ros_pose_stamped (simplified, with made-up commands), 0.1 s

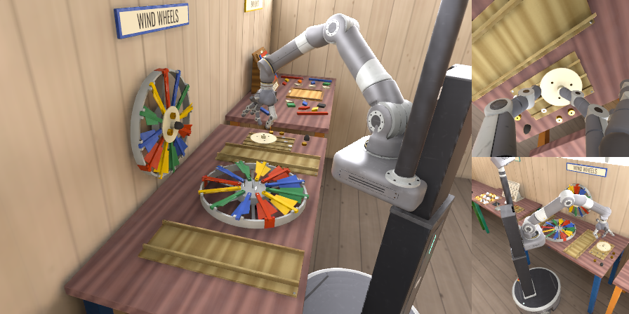R 696 -133 924, 0 2 -100, 99 -11 0, 34, tips 0 -30 176, 30 124 157, 0 28 178, -30 124 157. Base. Camera -291 1059 1520, 63 -63 -46, -70 -71 2
pose: {position: {x: 0.6963, y: -0.1332, z: 0.9237}, orientation: {x: -0.745, y: -0.666, z: -0.006, w: 0.007}}
gripper: {position: 0.0342}
thumb: {thumb_x: 0.0000, thumb_y: -0.0297, thumb_z: 0.1758}
index: {index_x: 0.0303, index_y: 0.1242, index_z: 0.1570}
middle: {middle_x: 0.0000, middle_y: 0.0278, middle_z: 0.1778}
ring: {ring_x: -0.0303, ring_y: 0.1244, ring_z: 0.1570}
base: {forward: 0.0000, left: 0.0000, turn_left: 0.000}

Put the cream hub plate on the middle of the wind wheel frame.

pose: {position: {x: 0.7203, y: -0.1645, z: 0.9036}, orientation: {x: -0.760, y: -0.650, z: 0.001, w: 0.002}}
thumb: {thumb_x: 0.0000, thumb_y: -0.0299, thumb_z: 0.1758}
index: {index_x: 0.0303, index_y: 0.1243, index_z: 0.1569}
middle: {middle_x: 0.0000, middle_y: 0.0271, middle_z: 0.1778}
ring: {ring_x: -0.0303, ring_y: 0.1237, ring_z: 0.1577}
base: {forward: -0.0001, left: 0.0000, turn_left: 0.000}
